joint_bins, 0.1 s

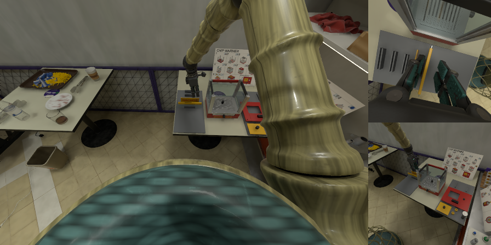R joints 125 -7 14 86 -26 -46 -54, 820 -74 167, -2 -21 -98, -100 5 1, 34. Torso joints 679. Base. Camera 123 2 767, 58 1 -81, 1 -100 0

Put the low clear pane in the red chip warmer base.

125 126 127 127 127 131 130 77 128 128 128 128
